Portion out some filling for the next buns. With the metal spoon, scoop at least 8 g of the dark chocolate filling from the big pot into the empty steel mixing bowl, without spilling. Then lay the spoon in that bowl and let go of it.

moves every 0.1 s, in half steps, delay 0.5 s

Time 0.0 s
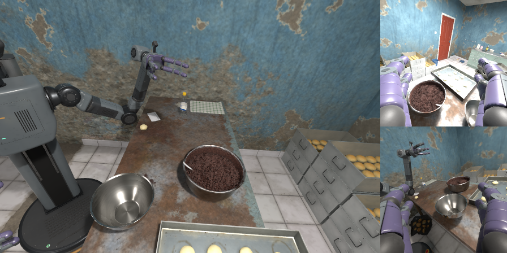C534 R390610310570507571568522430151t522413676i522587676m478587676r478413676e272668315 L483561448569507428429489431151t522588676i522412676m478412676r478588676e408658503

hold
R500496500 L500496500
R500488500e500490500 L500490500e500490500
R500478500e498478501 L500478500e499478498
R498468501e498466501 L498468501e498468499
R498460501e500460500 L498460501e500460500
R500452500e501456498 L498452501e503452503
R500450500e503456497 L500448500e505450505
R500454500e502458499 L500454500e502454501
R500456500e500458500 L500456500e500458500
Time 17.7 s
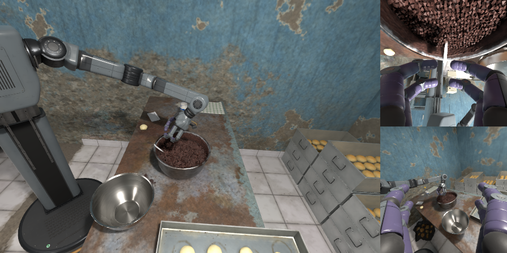C534 R390558310570507571568522430151t522413676i522587676m478587676r478413676e272615315 L480651445439579497508502400023t522521656i522479656m478479656r478521656e426584493

hold
hold
hold
hold
hold
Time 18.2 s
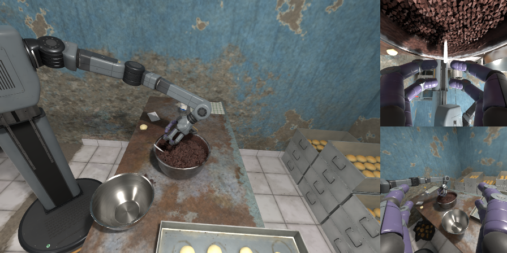C534 R391558310570507571568522430151t522413676i522587676m478587676r478413676e272615315 L480653444431572500500500400023t522521656i522479656m478479656r478521656e430579484

hold
hold
hold
hold
hold
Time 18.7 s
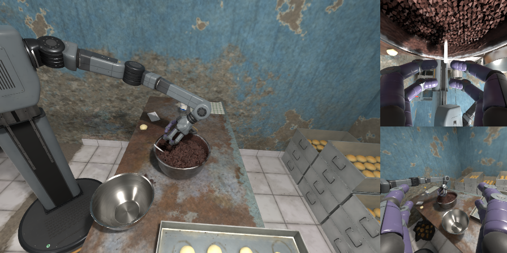C534 R390558310570507571568522430151t522413676i522587676m478587676r478413676e272615315 L480654445431573500500500400023t522521656i522479656m478479656r478521656e430579484

hold
hold
hold
hold
hold
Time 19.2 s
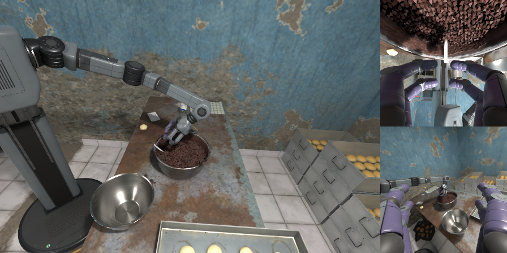C534 R390558310570507571568522430151t522413676i522587676m478587676r478413676e272615315 L480654445431573500500500400023t522521656i522479656m478479656r478521656e430579484

hold
hold
hold
hold
hold
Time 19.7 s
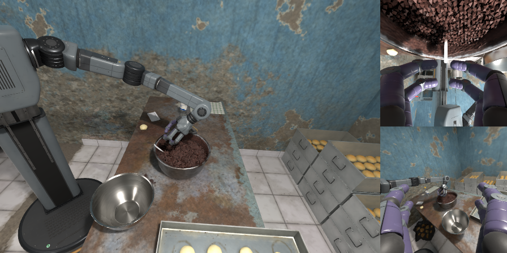C534 R390558310570507571568522430151t522413676i522587676m478587676r478413676e272615315 L480654445431573500500500400023t522521656i522479656m478479656r478521656e430579484

hold
hold
hold
hold
hold
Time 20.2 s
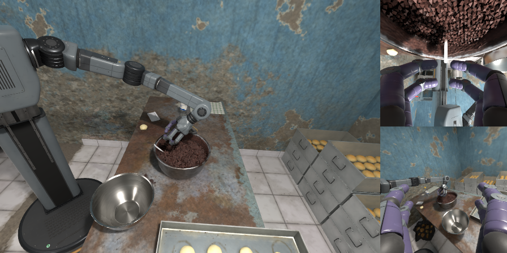C534 R390558310570507571568522430151t522413676i522587676m478587676r478413676e272615315 L480654445431573500500500400023t522521656i522479656m478479656r478521656e430579484

hold
hold
hold
hold
hold
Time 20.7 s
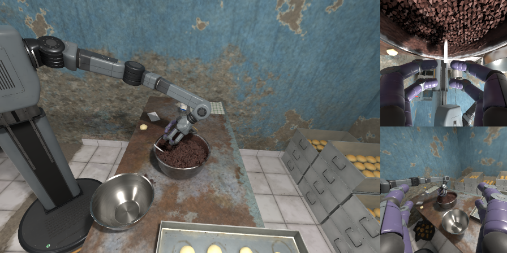C534 R390558310570507571568522430151t522413676i522587676m478587676r478413676e272615315 L480654445431573500500500400023t522521656i522479656m478479656r478521656e430579484

hold
hold
hold
hold
hold
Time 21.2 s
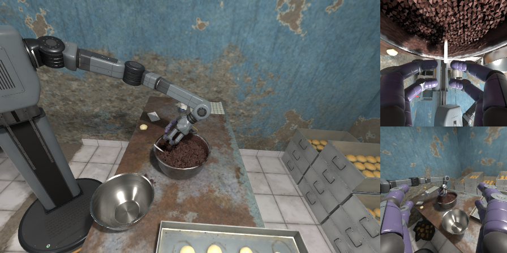C534 R390558310570507571568522430151t522413676i522587676m478587676r478413676e272615315 L480654445431573500500500400023t522521656i522479656m478479656r478521656e430579484

hold
hold
hold
hold
hold
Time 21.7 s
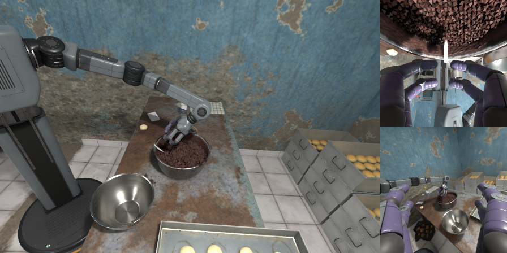C534 R390558310570507571568522430151t522413676i522587676m478587676r478413676e272615315 L480654445431573500500500400023t522521656i522479656m478479656r478521656e430579484

hold
hold
hold
hold
hold
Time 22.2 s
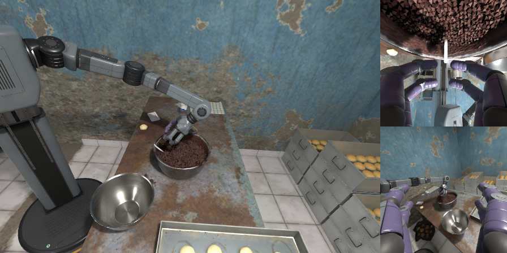C534 R390558310570507571568522430151t522413676i522587676m478587676r478413676e272615315 L480654445431573500500500400023t522521656i522479656m478479656r478521656e430579484

hold
hold
hold
hold
hold
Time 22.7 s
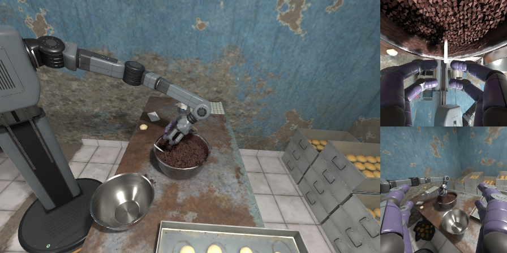C534 R390558310570507571568522430151t522413676i522587676m478587676r478413676e272615315 L480654445431573500500500400023t522521656i522479656m478479656r478521656e430579484

hold
hold
hold
hold
hold
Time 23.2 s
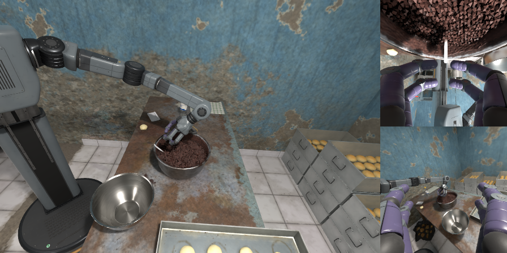C534 R390558310570507571568522430151t522413676i522587676m478587676r478413676e272615315 L480654445431573500500500400023t522521656i522479656m478479656r478521656e430579484

hold
hold
hold
hold
hold
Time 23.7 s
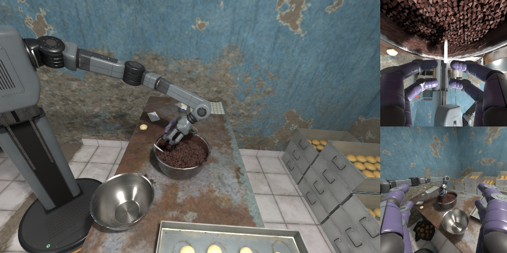C534 R390558310570507571568522430151t522413676i522587676m478587676r478413676e272615315 L480654445431573500500500400023t522521656i522479656m478479656r478521656e430579484

hold
hold
hold
hold
hold
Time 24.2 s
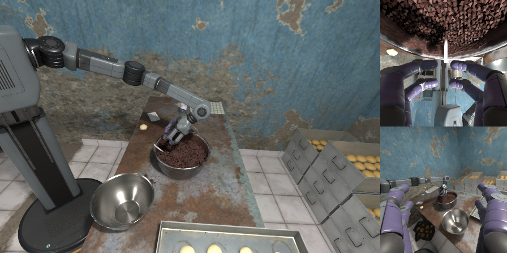C534 R390558310570507571568522430151t522413676i522587676m478587676r478413676e272615315 L480654445431573500500500400023t522521656i522479656m478479656r478521656e430579484

hold
hold
hold
hold
hold
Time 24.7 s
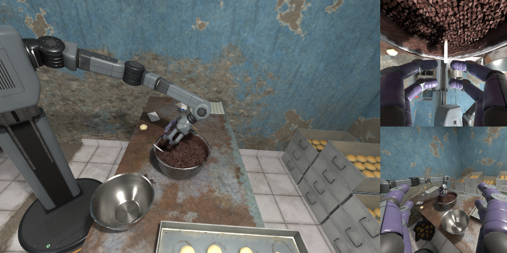C534 R390558310570507571568522430151t522413676i522587676m478587676r478413676e272615315 L480654445431573500500500400023t522521656i522479656m478479656r478521656e430579484

hold
hold
hold
hold
hold
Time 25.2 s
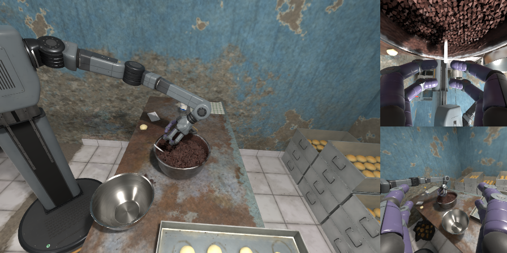C534 R390558310570507571568522430151t522413676i522587676m478587676r478413676e272615315 L480654445431573500500500400023t522521656i522479656m478479656r478521656e430579484

hold
hold
hold
hold
hold
